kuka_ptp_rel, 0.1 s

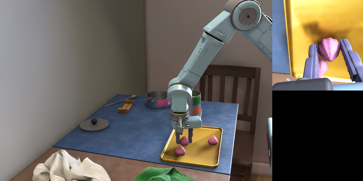R joints -31 41 -8 109 1 35 73, 502 210 28, 0 0 -100, -91 -42 0, 34. Torso joints 464. Camera 290 1201 566, 34 -89 -32, -94 -34 -4

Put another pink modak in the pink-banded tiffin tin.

PTP_REL {A1 2.05, A2 0.21, A3 0.05, A4 -1.72, A5 -0.82, A6 1.76, A7 -2.05}
GRIP(33.5)
